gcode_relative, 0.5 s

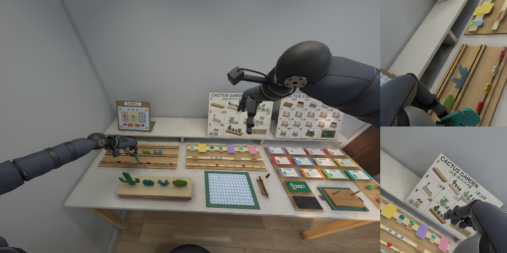R 487 -149 467, 0 0 -100, 100 0 0, 96, tips 15 -12 123, 21 106 124, 4 106 125, -13 107 122, -28 104 102. L 547 357 136, 2 -1 -100, -84 54 -2, 0, tips 15 -38 125, 17 -52 126, 7 -45 64, -10 -41 57, -22 -42 52. Base. Head 5 41. Camera 134 7 728, 75 6 -66, 8 -100 0

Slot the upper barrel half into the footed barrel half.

T2 G91 G1 X-41.8 Y-38.3 Z20.6 A-0.7 B-0.2 C-19.8 S0.0
